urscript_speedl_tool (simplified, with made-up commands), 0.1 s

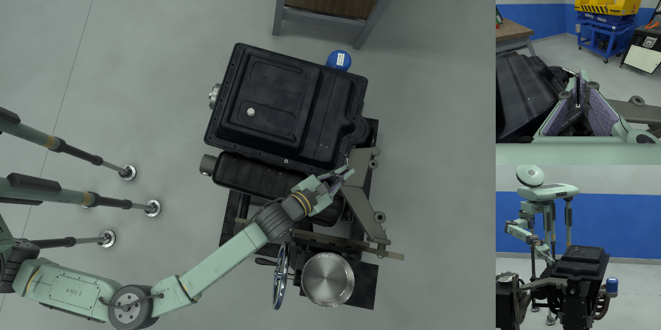R 251 863 127, 79 32 53, 56 -1 -83, 4. Camera 1885, 0 99 17, 100 0 0

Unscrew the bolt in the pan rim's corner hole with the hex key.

speedl(in_tool([0.000, -0.004, -0.001, -0.52, -0.03, 0.17]), a=5)
rq_move(255)
